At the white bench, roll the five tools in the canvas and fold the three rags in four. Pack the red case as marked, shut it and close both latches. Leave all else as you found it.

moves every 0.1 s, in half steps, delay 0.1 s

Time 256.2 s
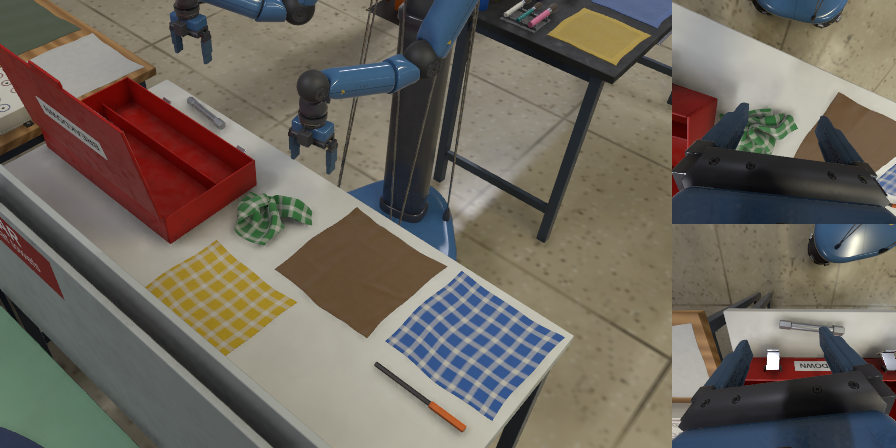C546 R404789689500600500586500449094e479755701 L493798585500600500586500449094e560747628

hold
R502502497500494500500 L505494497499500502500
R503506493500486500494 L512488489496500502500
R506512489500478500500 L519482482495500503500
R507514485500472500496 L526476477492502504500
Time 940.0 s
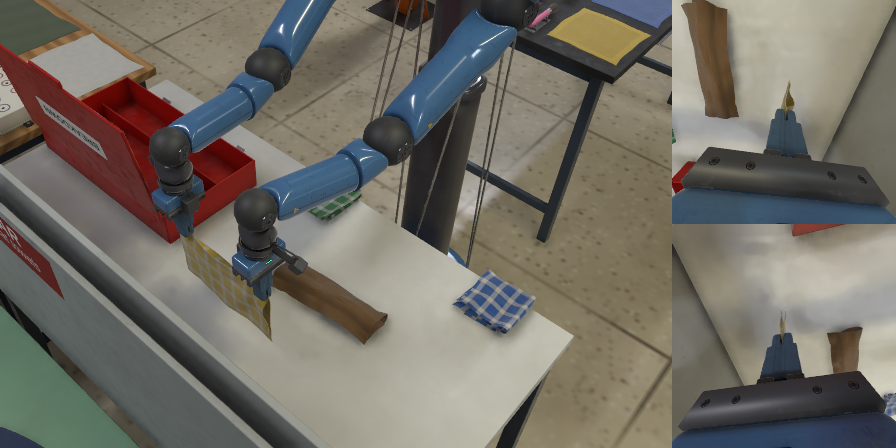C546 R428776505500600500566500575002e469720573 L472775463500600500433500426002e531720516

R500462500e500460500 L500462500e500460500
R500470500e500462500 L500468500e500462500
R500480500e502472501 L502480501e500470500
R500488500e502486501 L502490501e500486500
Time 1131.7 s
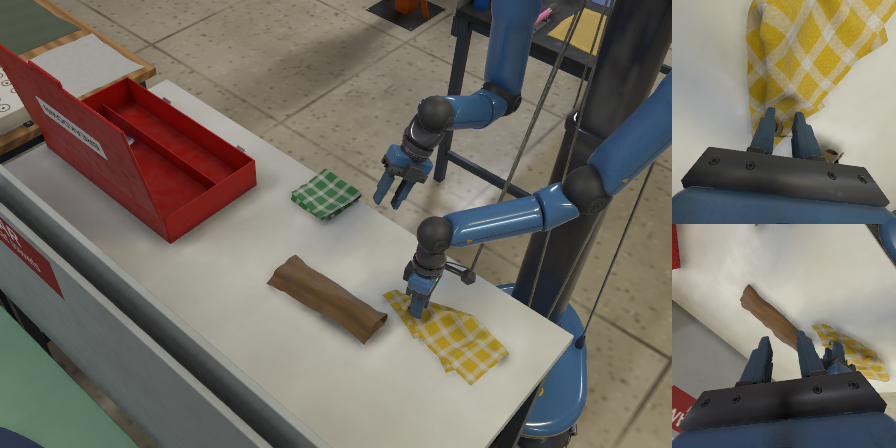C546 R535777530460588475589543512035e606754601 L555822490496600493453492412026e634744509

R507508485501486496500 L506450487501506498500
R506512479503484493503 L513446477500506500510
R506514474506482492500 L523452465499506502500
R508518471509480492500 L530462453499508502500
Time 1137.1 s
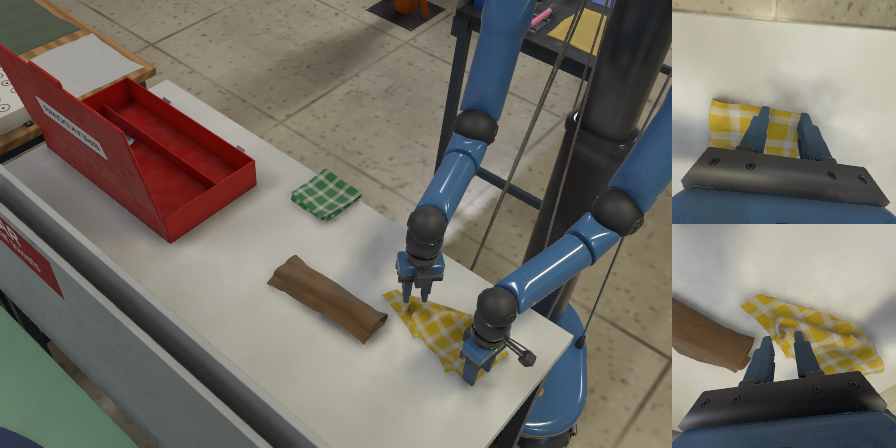C546 R552813492500600500600500509030e586750565 L584826452500600500425500433041e647747496

L502506501
hold
hold
L502508501500500500495
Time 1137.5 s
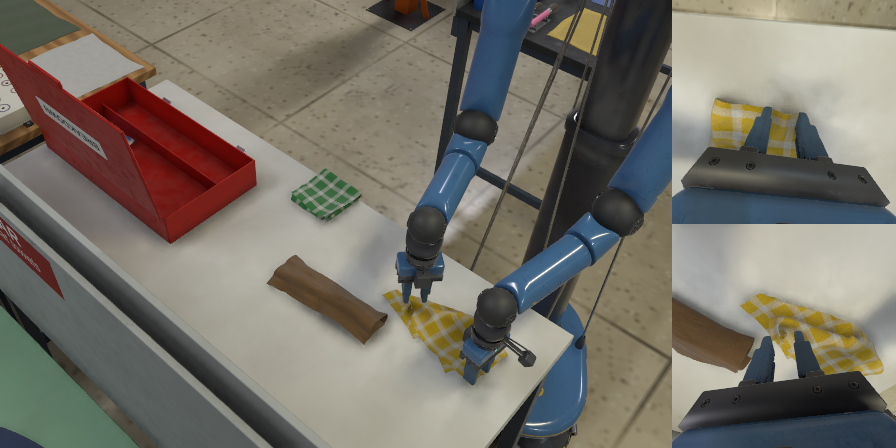C546 R552813492500600500600500509030e585751565 L584826452500600500425500433035e647747496

hold
hold
L502506501
L502506501500500500494
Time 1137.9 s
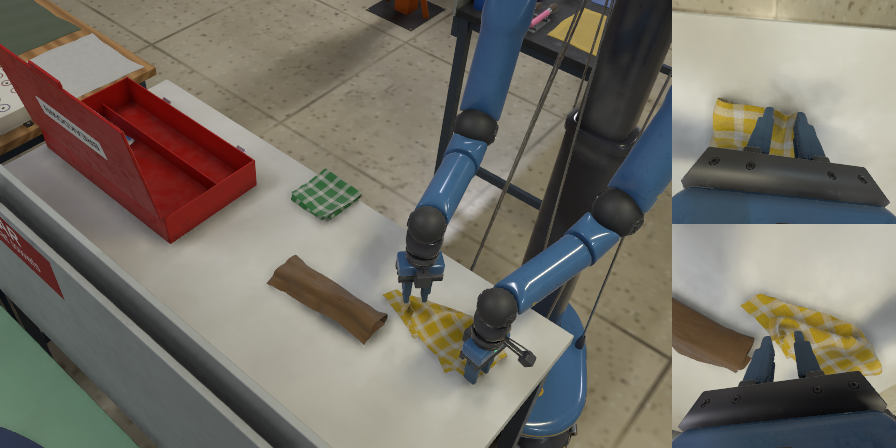C546 R552813492500600500600500509030e585751565 L584826452500600500425500434030e647747496

hold
hold
hold
L502508501497500500495
hold
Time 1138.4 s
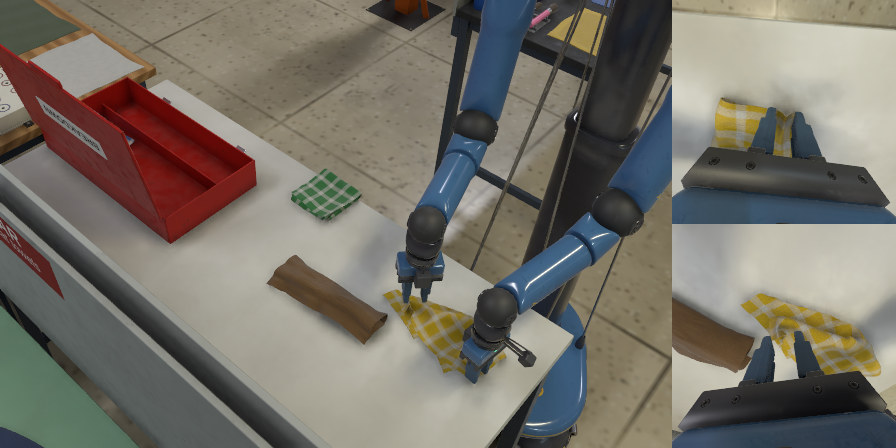C546 R552813492500600500600500508030e585751565 L584826452500600500425500434020e647747496

L502508501500500500500
hold
L503506500500500500494
hold
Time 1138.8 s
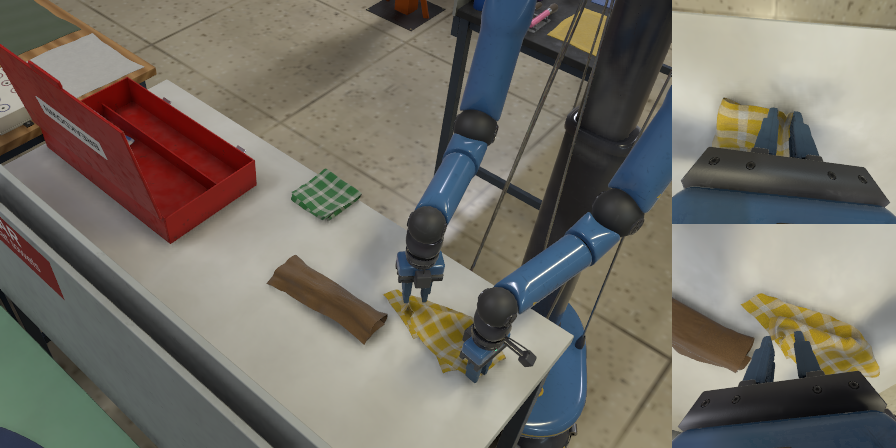C546 R552813492500600500600500509030e586751565 L584826452500600500425500434015e647747496

L500508500
hold
L502506501500500500496
hold
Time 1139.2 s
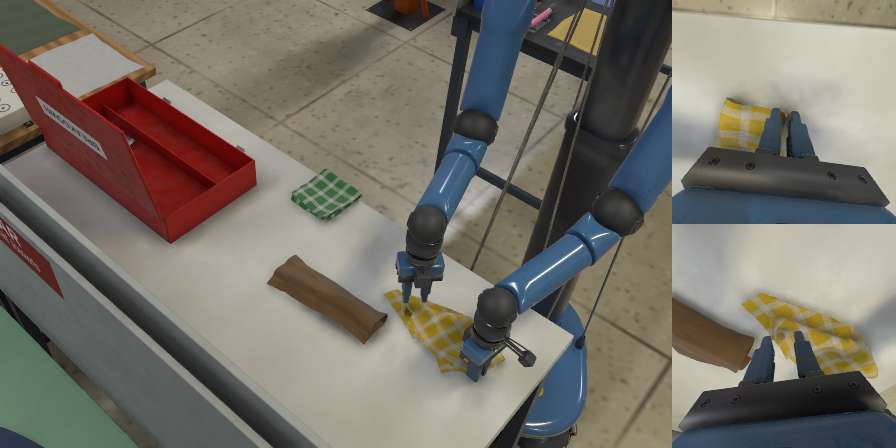C546 R552813492500600500600500509030e585751565 L584826452500600500425500434010e647747496

L503508500
hold
L502508501498500499496
hold
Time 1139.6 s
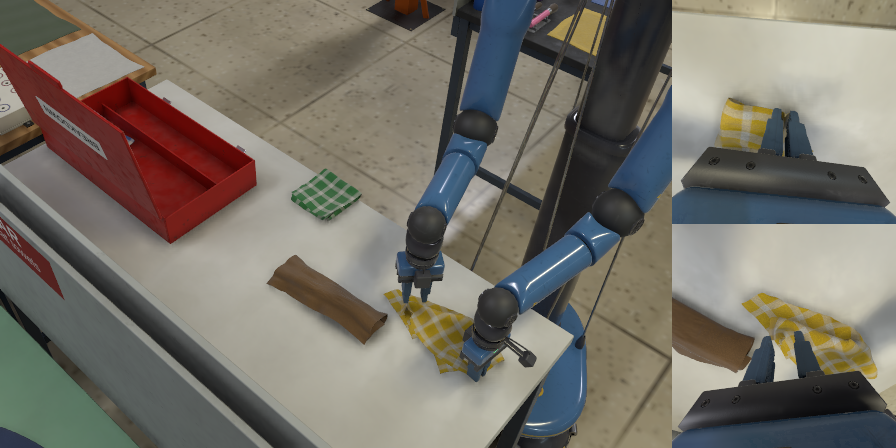C546 R552813492500600500600500508030e585751565 L584826452500600500425500434005e647747496

L502508501500500500503
hold
L502508501500498500495
hold
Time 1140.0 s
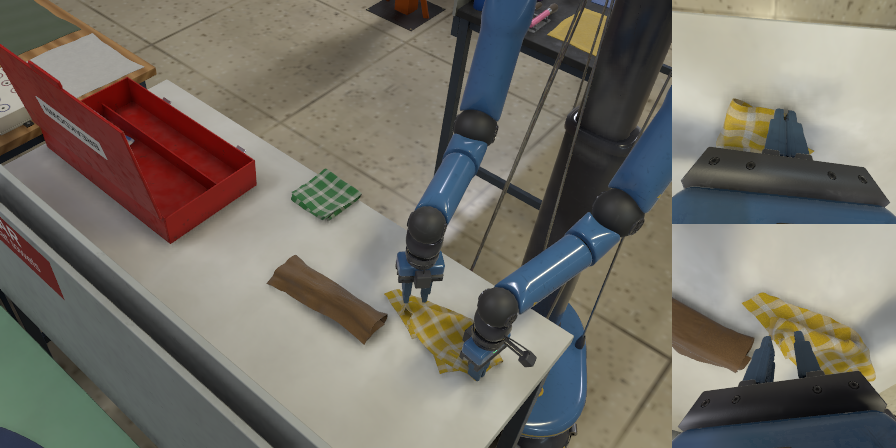C546 R552813492500600500600500509030e586751565 L584826452499600500425500433005e647747496

L502508501500500497500
hold
hold
L503508502500500500500
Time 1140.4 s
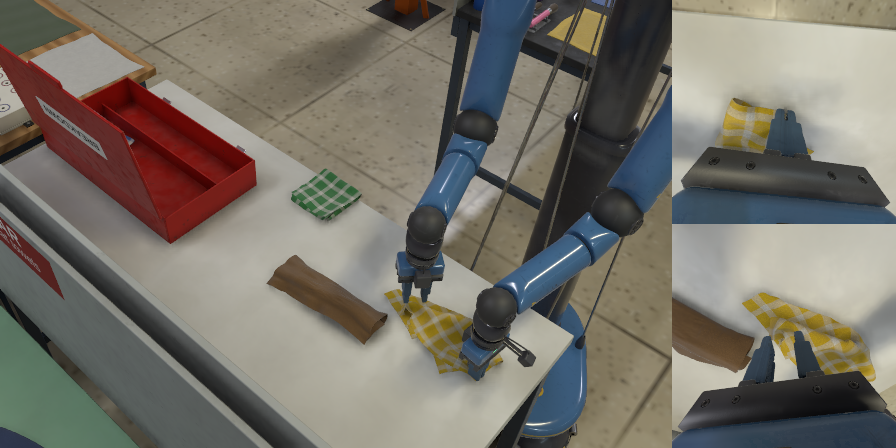C546 R552813492500600500600500509030e586751565 L584826452500600500426500433002e647747496

hold
hold
R498506499
R498514499
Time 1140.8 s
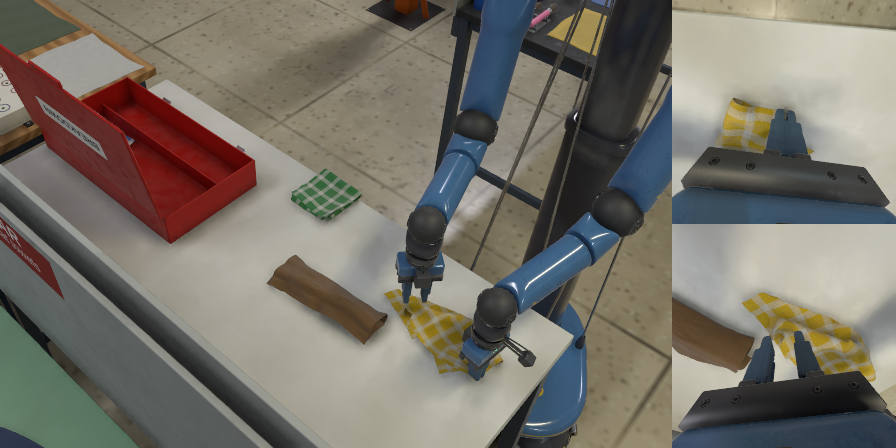C546 R552813492500600500600500509030e585751565 L584826452500600500426500433002e647747496

R497520500
R499522502
R498524499
R498524499
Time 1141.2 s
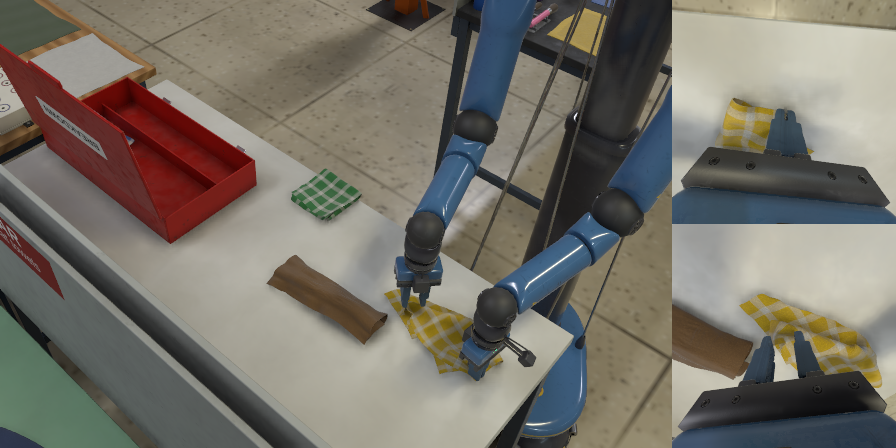C546 R552818492500600500600500508030e585750564 L584826452500600500426500433002e647747496

R500524500
R500522500
R500518500
R498512499
